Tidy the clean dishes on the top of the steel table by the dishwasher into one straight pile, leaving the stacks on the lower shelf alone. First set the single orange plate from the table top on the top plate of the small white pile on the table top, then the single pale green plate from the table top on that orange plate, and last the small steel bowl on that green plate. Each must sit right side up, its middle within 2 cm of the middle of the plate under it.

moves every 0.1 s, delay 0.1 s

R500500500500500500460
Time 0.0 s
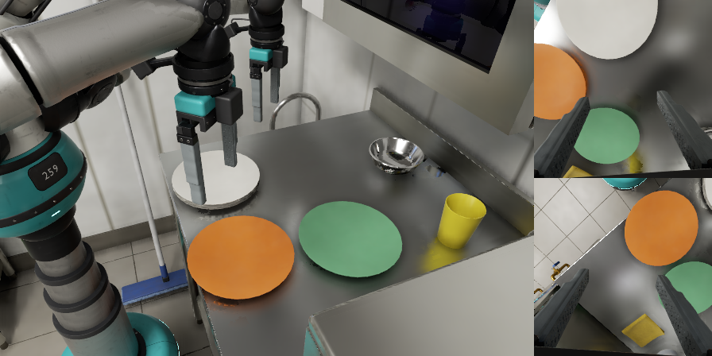C538 R481586363500600500540500592080e428539325 L501604447501600500540500591080e455563493

R499503500501503502460
R498507499502507504460
R496511498502511507460
R495513498503514509460
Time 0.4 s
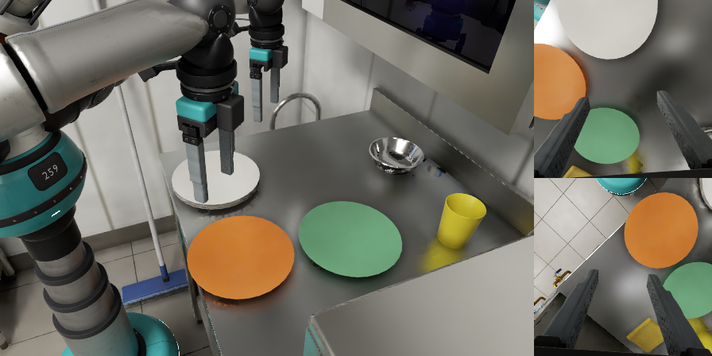C538 R481588363494600503549500587049e429541325 L501604447501600500540500591080e455563493

R495515498504515510465
R495515498504516510500
R495515499504516510500
R494514499504516509500
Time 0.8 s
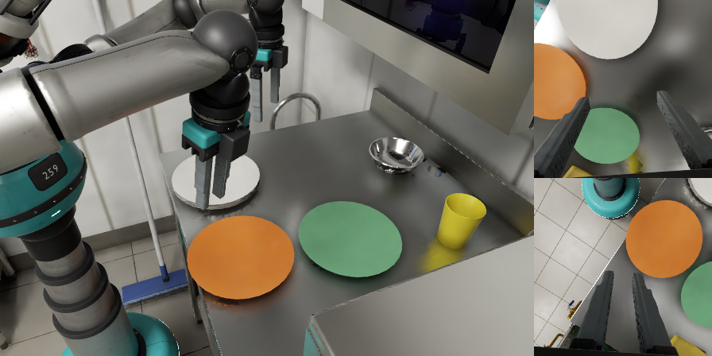C538 R478595362481597512568504573014e431546323 L501604447501600500540500591080e455563493

R495515499504516509500
R495515499504516510500
R496514499504516510500
R496514499504516510500
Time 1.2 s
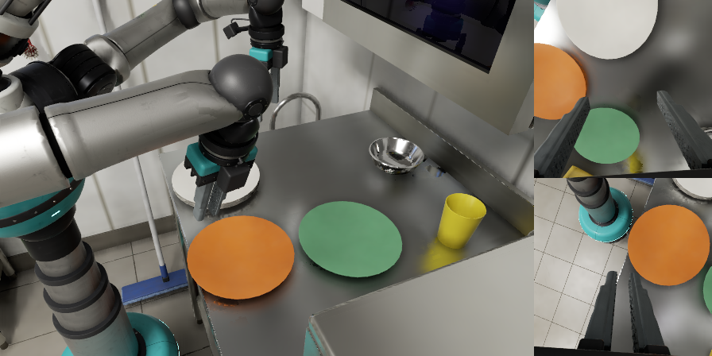C538 R476601362471593524583512555014e432552320 L501604447501600500540500591080e455563493

R496515499504516510500e500510493
R496515500504515510500
R496514500504515510500
R496514500504516509500
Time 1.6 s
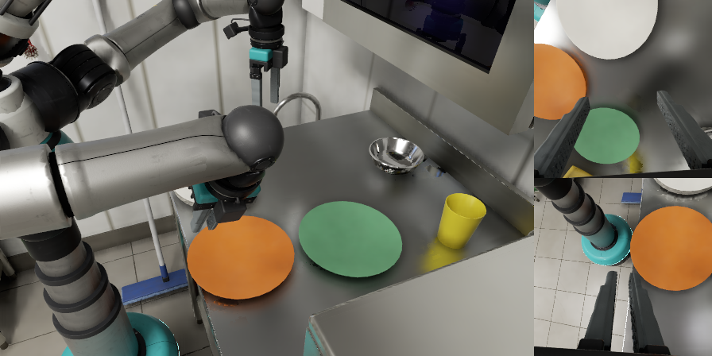C538 R475607362465586537591522535014e432557317 L501604447501600500540500591080e455563493

R497514500504516509500
R497514500504516510500
R497515500504516510500
R497514500504516510500
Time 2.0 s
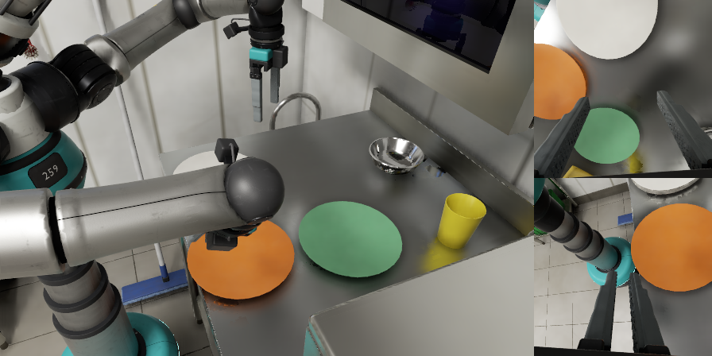C538 R473614362463578551593534514014e431563311 L501604447501600500540500591080e455563493

R498514500504516510500
R498514500504516510500
R498514501504515509500
R498514500504516509500e492510488
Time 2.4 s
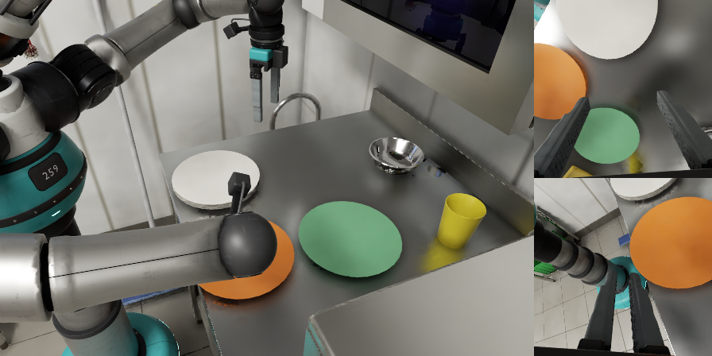C538 R472620362466569564588548495014e428569306 L501604447501600500540500591080e455563493

R499514500504516510500e491510489
R499514500504516510500e491511489
R499515501504516510500e491513489
R499514500504516510500e490512489
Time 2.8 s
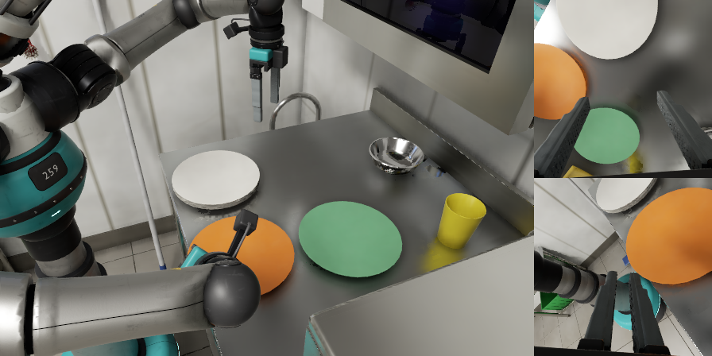C538 R472626362474560576576561478014e424574302 L501604447501600500540500591080e455563493

R500514500504516510500e490510490
R500514500504516509500
R500515501504516509500
R500515501504516510500
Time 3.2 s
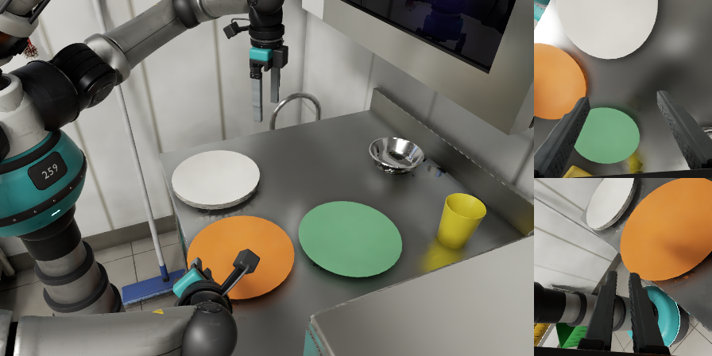C538 R472632362485551584559573466014e419579297 L501604447501600500540500591080e455563493

R501515501504516510500
R501515500504516509500
R501514500504515509500
R501515501504515510500
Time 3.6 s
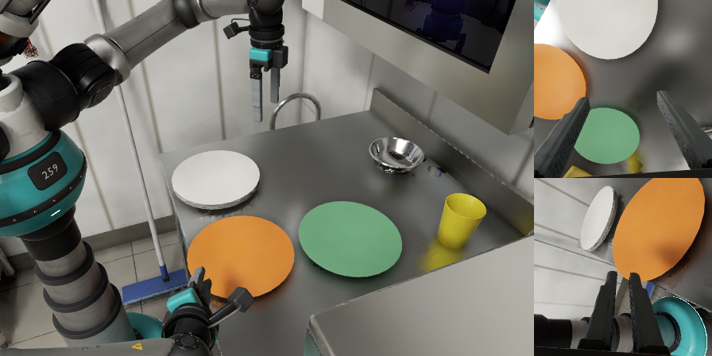C538 R472639362499544590538583459014e414584294 L501604447501600500540500591080e455563493

R502515501504516510500
R501515501504516510500
R501515501504516510500
R503515501503516509500
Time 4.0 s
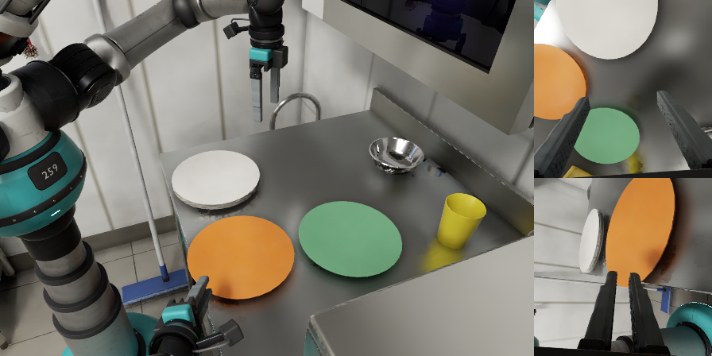C538 R473646363514540591514590459014e409588291 L501604447501600500540500591080e455563493

R503515502503516510500
R503515503504516510500e492507497
R503513503504514508500
R502511502502511506500
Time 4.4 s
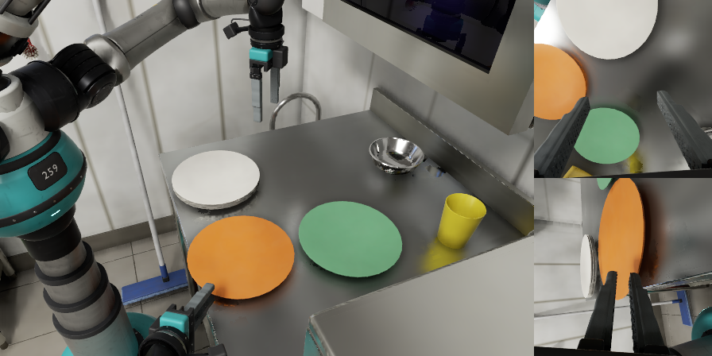C538 R475652364529537588492593463014e406592290 L501604447501600500540500591080e455563493

R502506501501507504500
hold
hold
hold
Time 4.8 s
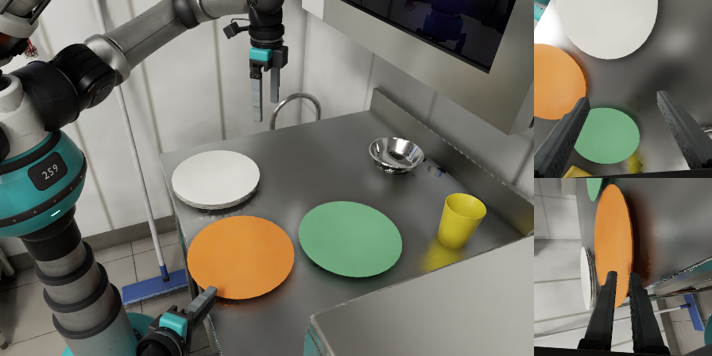C538 R475654364534538586486593465014e405593290 L501604447501600500540500591080e455563493

R500501500
R500503501
R500505501
R501505501
R501505501
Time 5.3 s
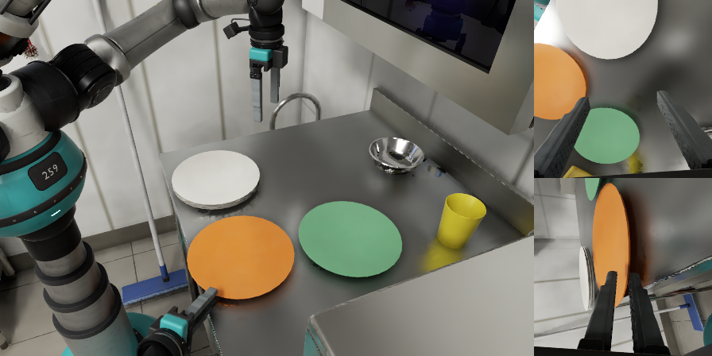C538 R475655365533538586487593465014e405594290 L501604447501600500540500591080e455563493

R501505501
R501505502
R502503504
R502502505
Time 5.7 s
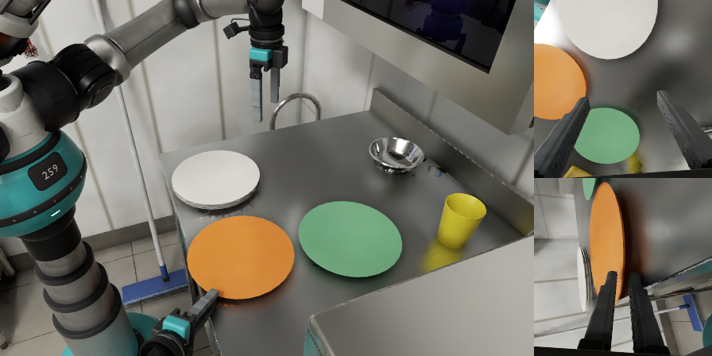C538 R476657366533538586487593465014e406596291 L501604447501600500540500591080e455563493

R502502505
R502502505
R499500499
hold
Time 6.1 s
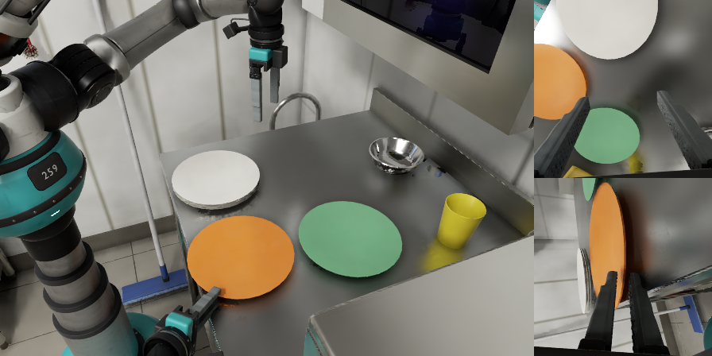C538 R476657367533538586487593465014e407596291 L501604447501600500540500591080e455563493

hold
hold
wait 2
R502500506
R504500511
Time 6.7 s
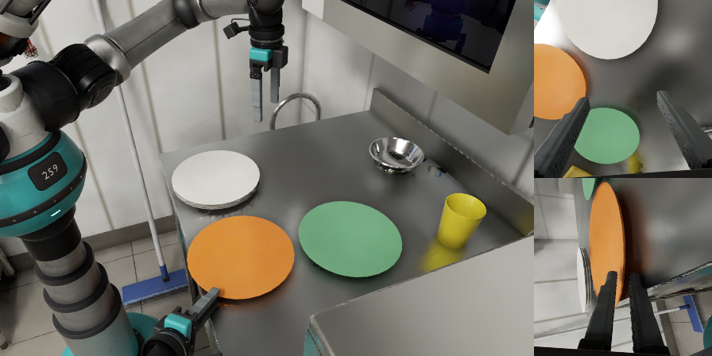C538 R476657367534538586487593465014e407596291 L501604447501600500540500591080e455563493

R505500513
R505500511
R502500507
R501500502
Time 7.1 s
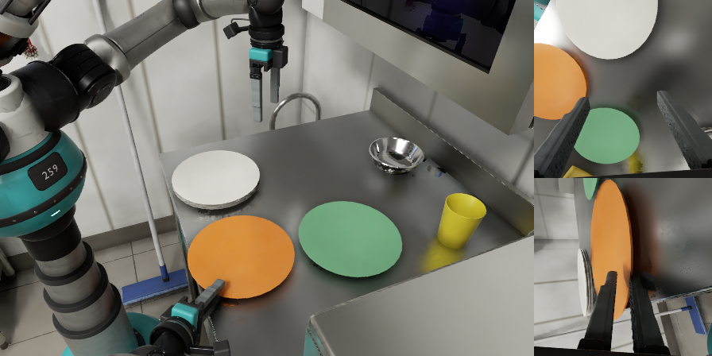C538 R478657371533538586487593465014e409597293 L501604447501600500540500591080e455563493

hold
hold
R500500500500500500486
hold
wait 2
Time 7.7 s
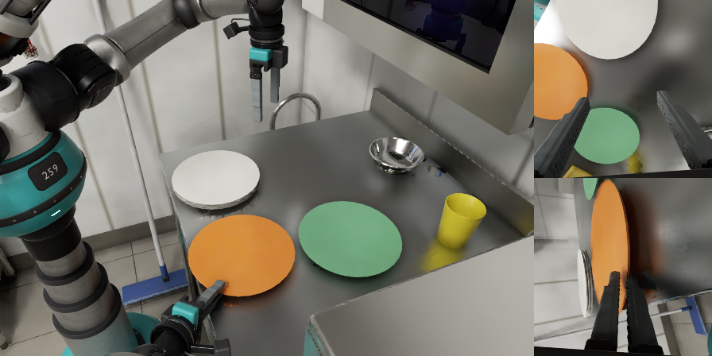C538 R478657372533538586487593465005e409597293 L501604447501600500540500591080e455563493

R500492500
R501477500
R501463500
R500457500501500500500
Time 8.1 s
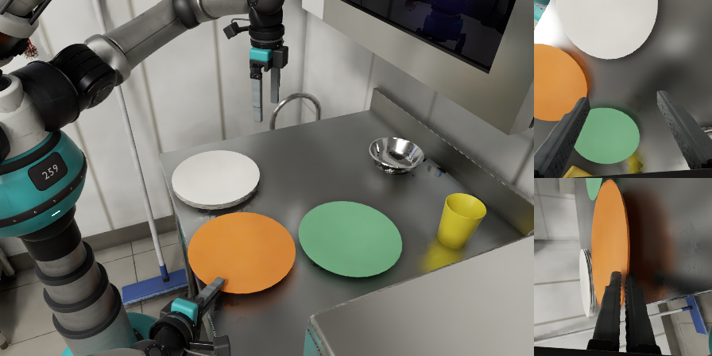C538 R478651372533539586486592464005e409590291 L501604447501600500540500591080e455563493

R500466500
R500484500
hold
hold
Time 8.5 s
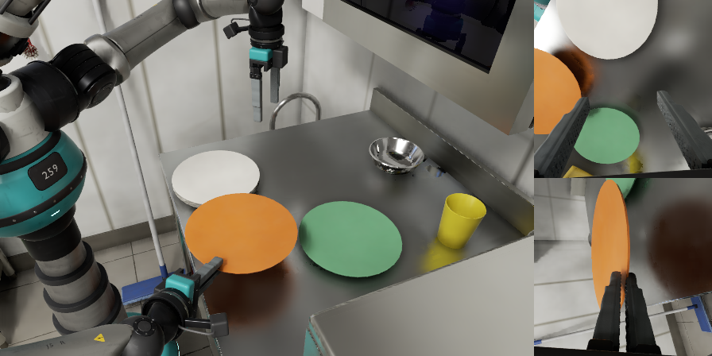C538 R478640372533538586486592464005e407584290 L501604447501600500540500591080e455563493

R497497511501501499500
R492494523
R488494535499502500500
R485496542499502500500
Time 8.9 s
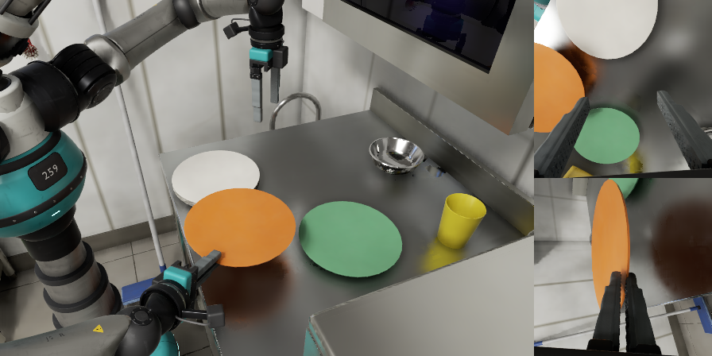C538 R476639378535538585486592464005e409584291 L501604447501600500540500591080e455563493

R483497547499502500500
R484498547499502500500
R484499546499502500500
R483500546499502500500
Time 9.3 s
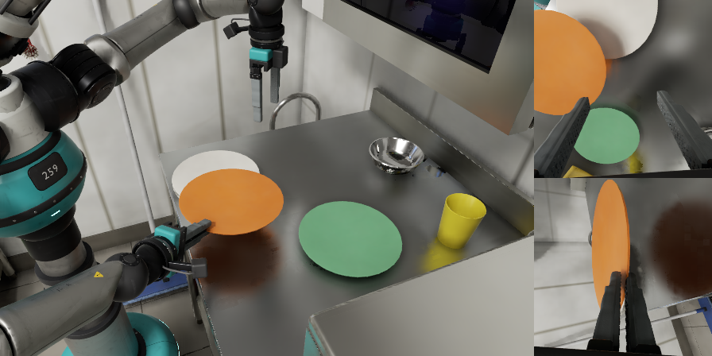C538 R469638399538541583484591462005e419585297 L501604447501600500540500591080e455563493

R483502546499502500500
R483503547499502500500
R484505546500502500500
R485508543500502500500
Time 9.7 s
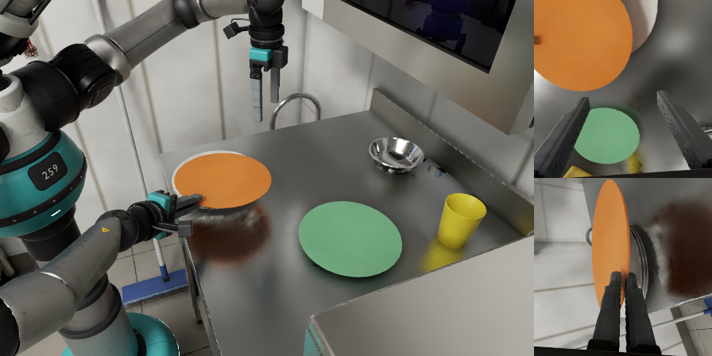C538 R462639419541544580482590460005e431591311 L501604447501600500540500591080e455563493

R487511536499502500500
R489512529
R493512518500501500500
R497512508499501500515
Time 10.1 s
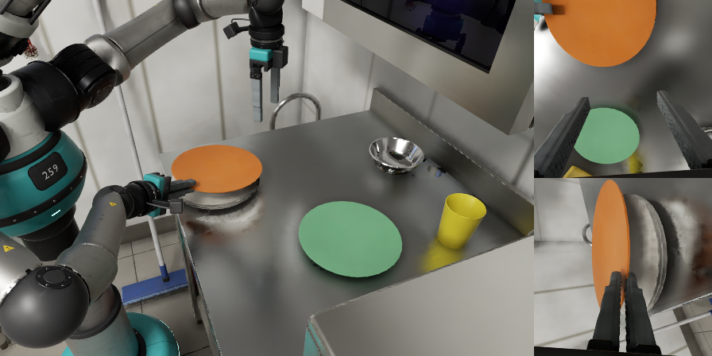C538 R457645434543545578480589459005e437600323 L501604447501600500540500591080e455563493

R499507503
hold
hold
hold
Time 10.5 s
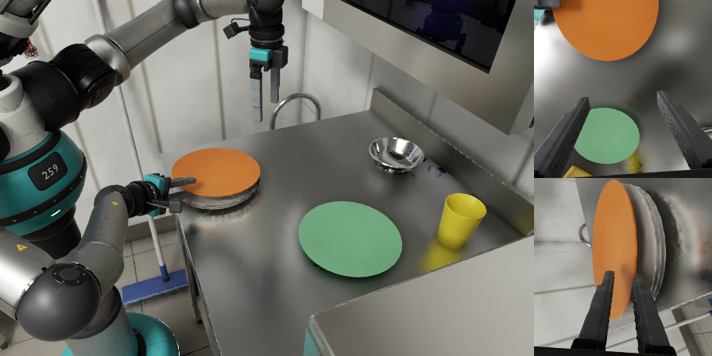C538 R457647435543546577480589459020e437601324 L501604447501600500540500591080e455563493

hold
hold
R501501501493500504500
R502501501486500508506
R502500502483500509500
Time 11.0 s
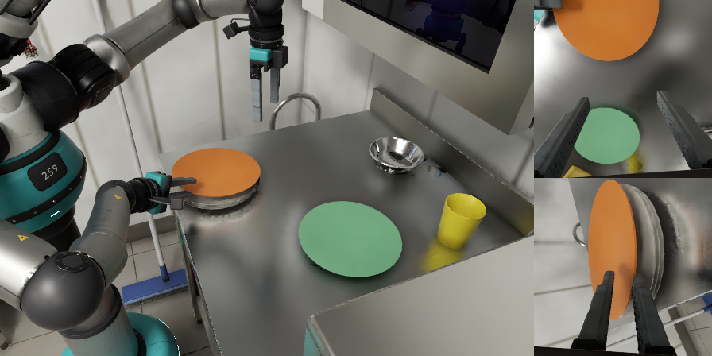C538 R457647435540556572474583450026e442592329 L501604447501600500540500591080e455563493

R501499502483500510500
R500499500483500510500
R498500497483500510500
R492502486483500509500
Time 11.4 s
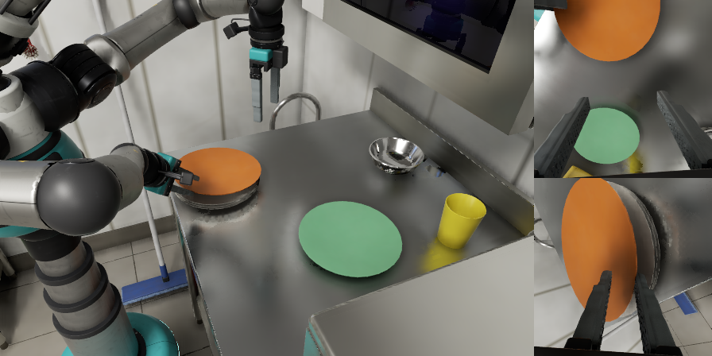C538 R457647435530578555464563431026e446567345 L501604447501600500540500591080e455563493

R488500475485501508488
R497488472494504503500
R512478475502508497500
R527479474507510493500
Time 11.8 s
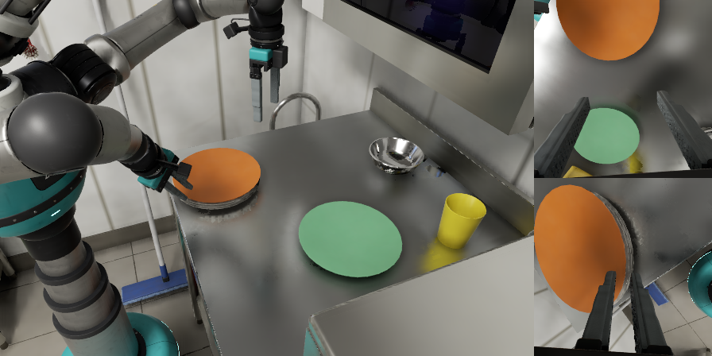C538 R456643425530584545457554428014e442555342 L501604447501600500540500591080e455563493

R538486472508511491500
R543493472508511491500
R546498473509512491500
R546501473509512491500
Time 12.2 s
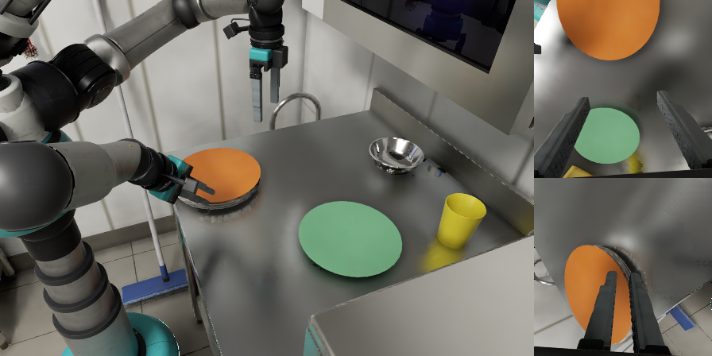C538 R474638413548573548454568443014e439563325 L501604447501600500540500591080e455563493

R546504474509511491500
R546507476508511491500
R545509477508512491500
R546512477509512490500
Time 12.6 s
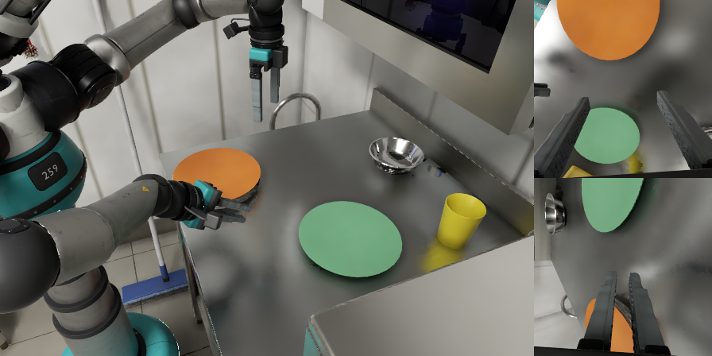C538 R495641402566559547456580460014e436579315 L501604447501600500540500591080e455563493

R545516479509512490500
R542521482508511491500
R538524487508511491500
R528523493507509492500
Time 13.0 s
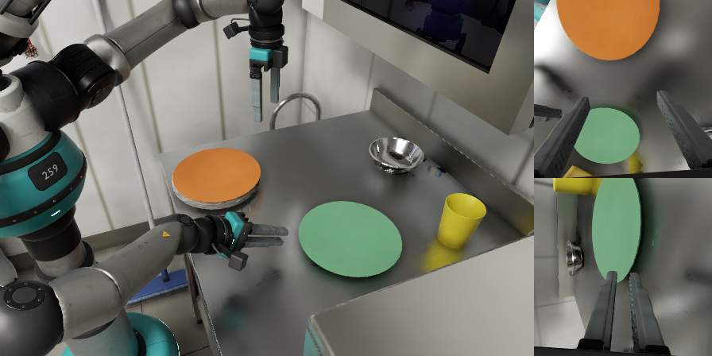C538 R513650393580544541462590478014e432601315 L501604447501600500540500591080e455563493

R517520498505507494500
R508511500
R502503501501501499500
hold
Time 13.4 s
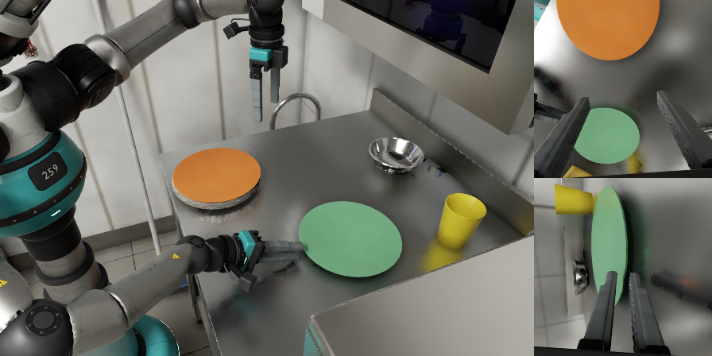C538 R518655392585538537466593485014e429611318 L501604447501600500540500591080e455563493

hold
R501501501
R501504501
R501505501
R502504502
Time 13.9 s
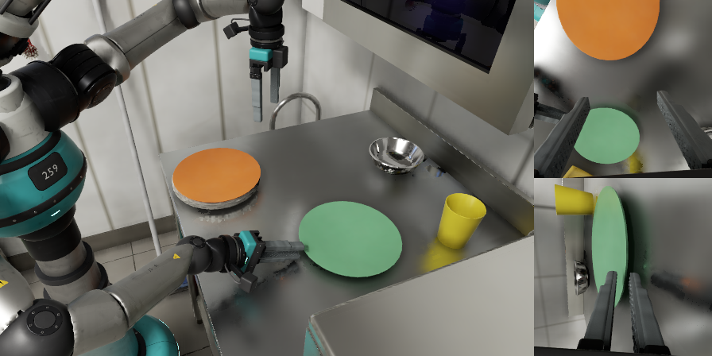C538 R518656392585538537466593485014e429612319 L501604447501600500540500591080e455563493

R504503502
R505502502
R505502502
R505502502
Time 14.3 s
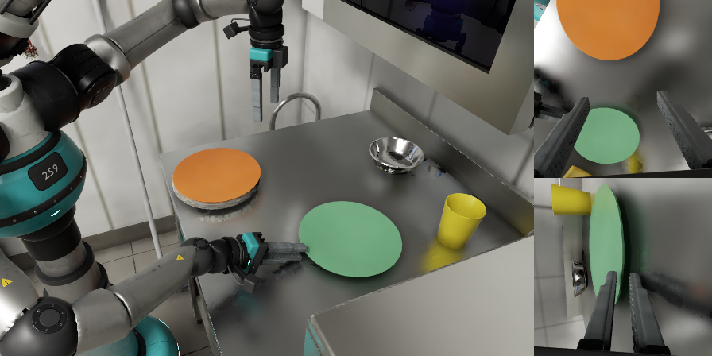C538 R520657393585538537466593485014e430612321 L501604447501600500540500591080e455563493

R500500500
hold
hold
hold
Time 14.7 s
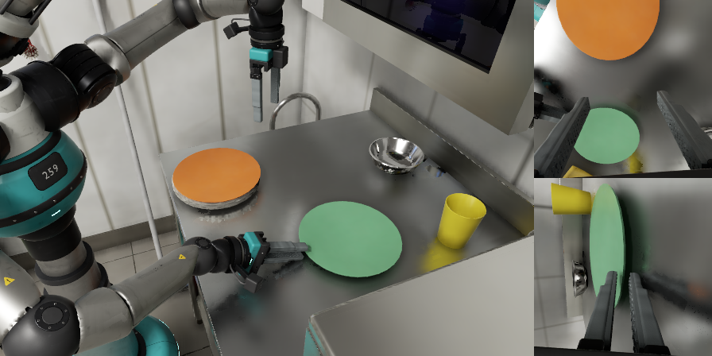C538 R520657393585538537466593485014e430612321 L501604447501600500540500591080e455563493

hold
hold
R505500502
R510499505
R512500506
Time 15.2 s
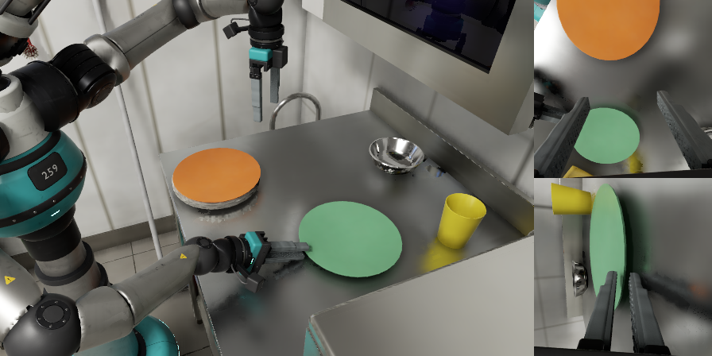C538 R522657394585538537466593485014e431612323 L501604447501600500540500591080e455563493

R511500505
R506500503
R502500501
hold
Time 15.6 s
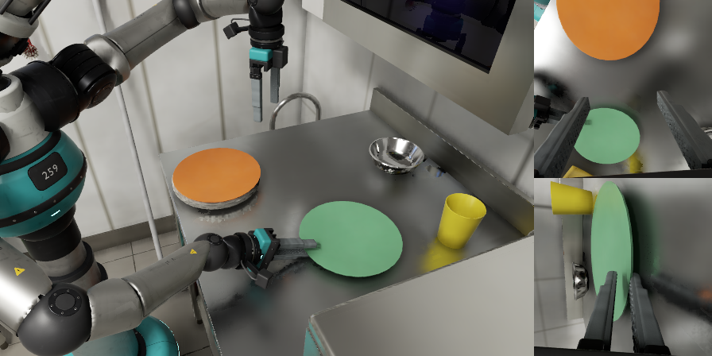C538 R525657396585538537465593485014e433612325 L501604447501600500540500591080e455563493

hold
R500500500500500500486
hold
hold
hold
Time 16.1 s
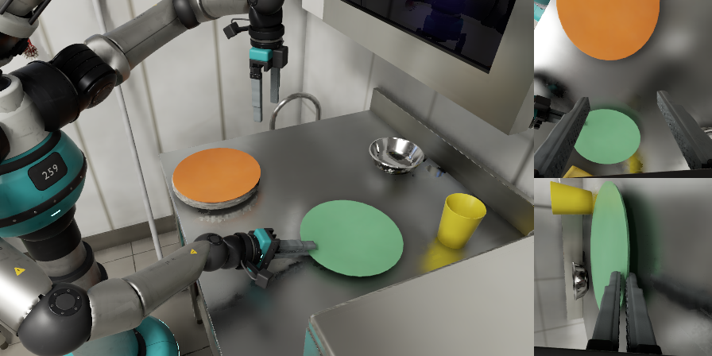C538 R525657396585538537466593485005e433612325 L501604447501600500540500591080e455563493

R499494500
R497485501
R492476505
R485472510
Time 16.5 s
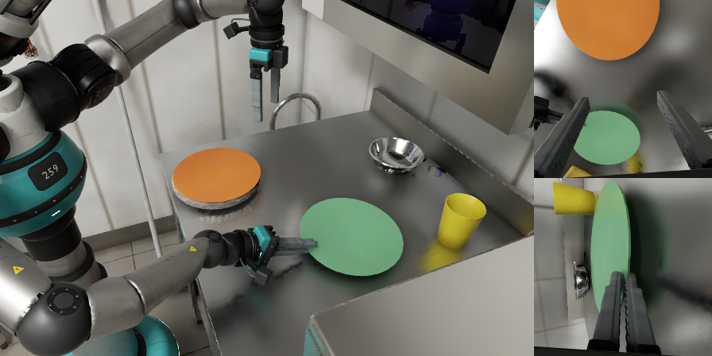C538 R524653396585538537465592485005e434608323 L501604447501600500540500591080e455563493

R481473513
R479478514
R484487511
R493494506
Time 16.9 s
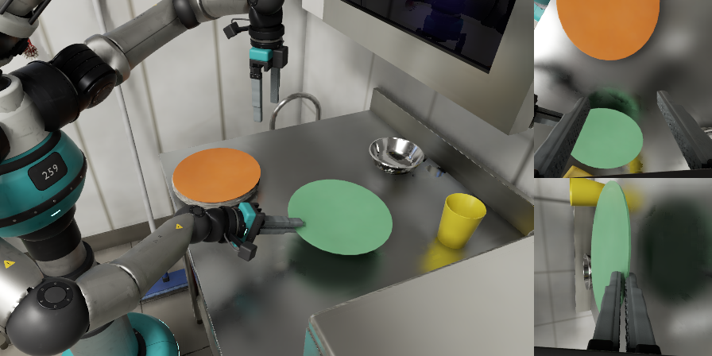C538 R516643402584538537465592484005e435604321 L501604447501600500540500591080e455563493

hold
R500499500
hold
R494497503500498499500
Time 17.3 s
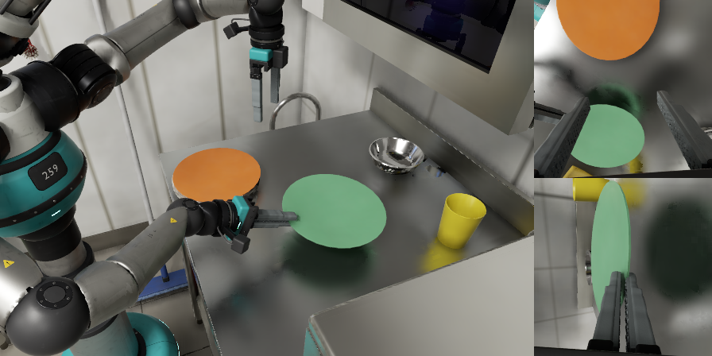C538 R515642402584538537465592484005e435604321 L501604447501600500540500591080e455563493

R483494510500494499500e500493495
R470492518499490499500e500491494
R459492525498487500500
R453494528498485501500
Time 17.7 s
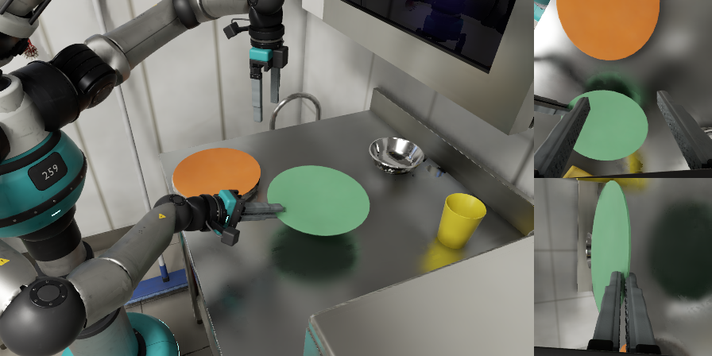C538 R503640410579539548468592478005e435600319 L501604447501600500540500591080e455563493

R452495528498485500500
R451496528498485500500
R451498529499485501500
R450500529499484501500e505495507
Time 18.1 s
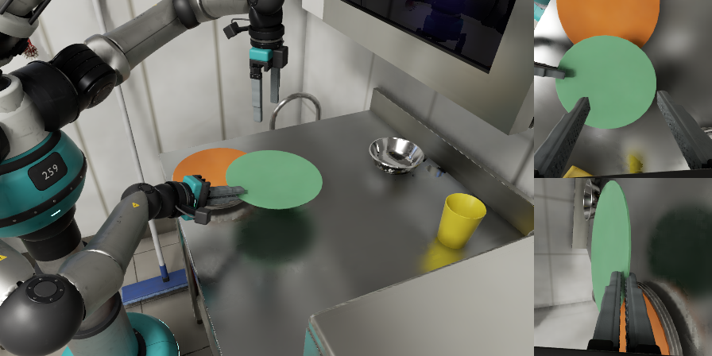C538 R481638422565542563472591468005e435599319 L501604447501600500540500591080e455563493

R451503527498484500500
R455506525498486500500
R461510522499488501500
R472512516499490500500
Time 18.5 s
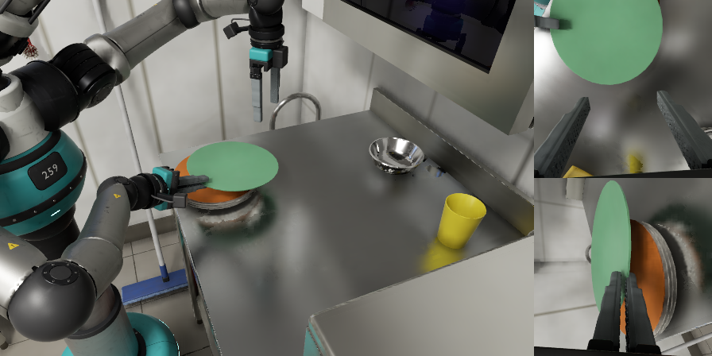C538 R462641433550545574479589460005e438599324 L501604447501600500540500591080e455563493

R484513509499493500500
R493511504500496501515
hold
hold
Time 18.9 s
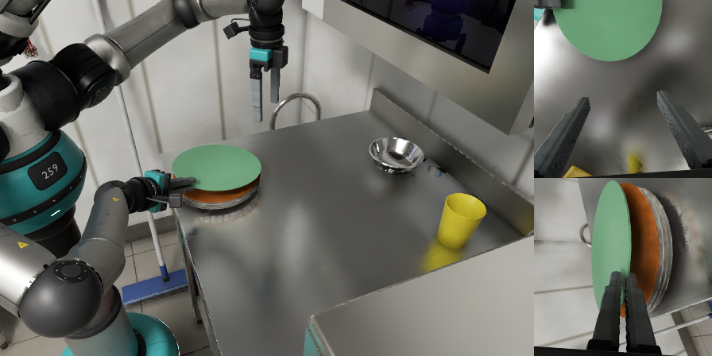C538 R457646436544546577482589457015e438601325 L501604447501600500540500591080e455563493

R500500499
hold
hold
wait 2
R501500501493500504500 L512506503502502497460
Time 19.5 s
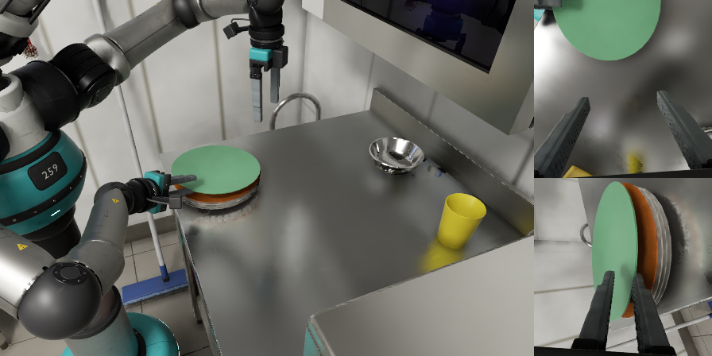C538 R457646436544546577482589458020e437601325 L501604447501600500540500591080e455563493

R502500502486500508506 L526512506504505494460
R502499502483500509500 L538518509505507492460
R501499501483500509500 L545522511506508491461
R500500500483500510500 L548523511507509489500
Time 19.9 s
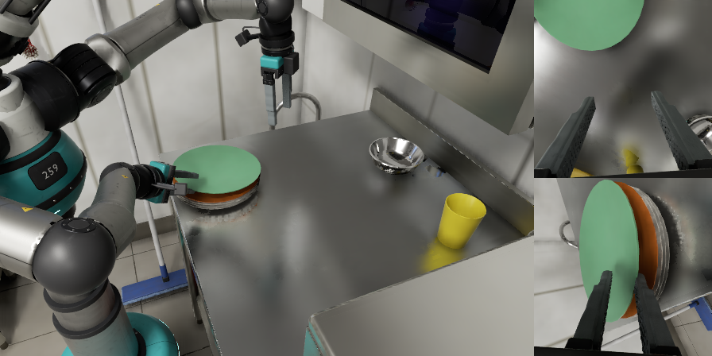C538 R457646437538565566472576441026e445580337 L513610450510599506547490588058e459562489

R499501498483500510500 L548524511507510489500e513511491
R493501487483500509500 L548524511506510489500e512510491
R487499476484500509500e490452517 L548525511506509489500e512507490
R487486475490500506500e487458502 L548523510507509488500e512506488
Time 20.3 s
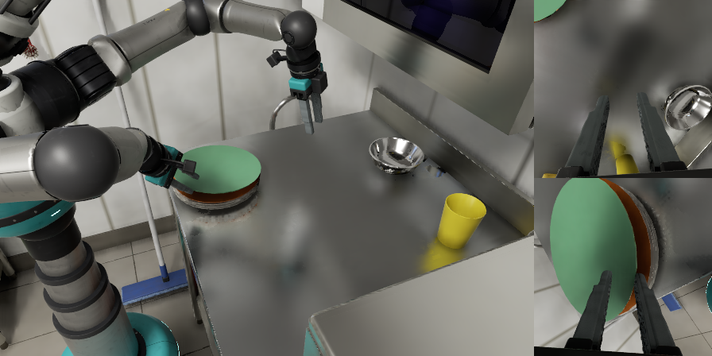C538 R455646433527584547463554425026e444558348 L534620455526596513556474579032e464565484

R489472481496500502524 L547525510507509488500e512509488
R490462481 L547526510507509488500
R489457479500500501500 L546526510506510488500
R488455479 L544528510506510488500
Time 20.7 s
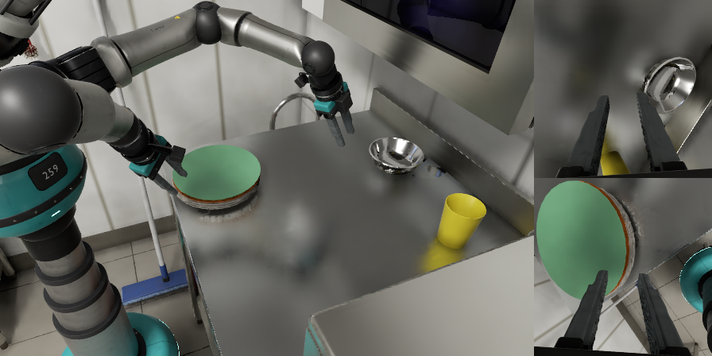C538 R450633424524587542461549422045e435542340 L555631459543588518560457567032e471570478

R488457480 L541529509506509489500
R491466483 L532526507505507491500
R493475487 L522520505504505493500
R496487493 L511511503502503496500
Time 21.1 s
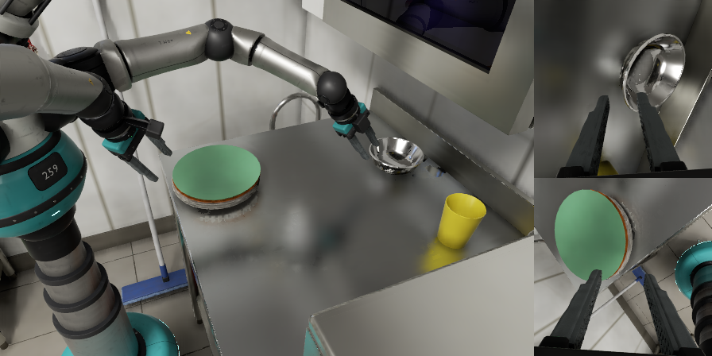C538 R445616416524587542461549422050e425534329 L571643462557580519561444556032e476576471

L503504501
hold
R501500500
L500500500
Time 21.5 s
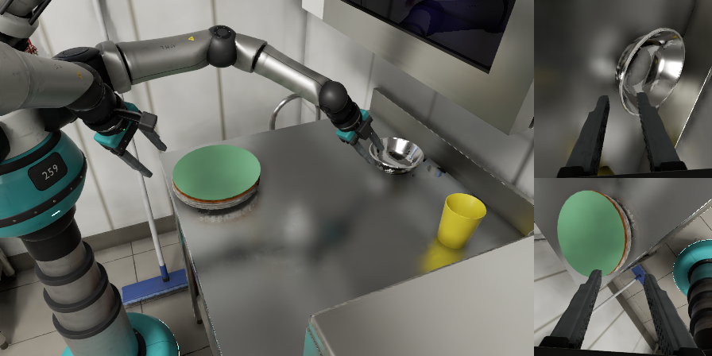C538 R445614415524587542461548422050e425534328 L572645463559578518561442554032e476577471

L501501500
L505506501
L510511502
L513515503
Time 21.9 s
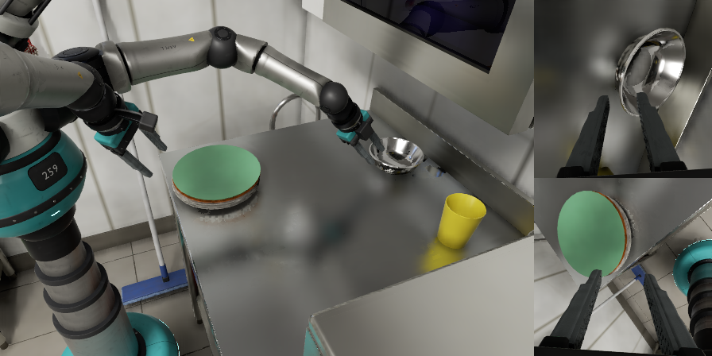C538 R445614415524587542461548422050e425534328 L574647463559579518561442554032e477579468

L513516503500500499500
L512515503
L510512503
L506507502
